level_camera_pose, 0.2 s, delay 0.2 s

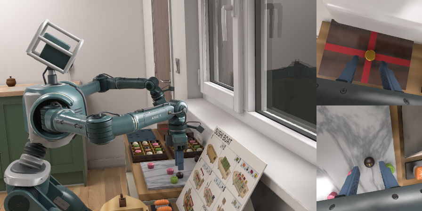R 55 482 1440, 1 100 0, 14 0 -99, 42. L 41 455 2134, 42 91 6, 14 0 -99, 46. Base. Camera 544, -1 18 98, 100 5 0
R514620610501600500514500401042 L510614784542591506514500401046 B500500500

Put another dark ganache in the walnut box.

R514623610500600500515500401038
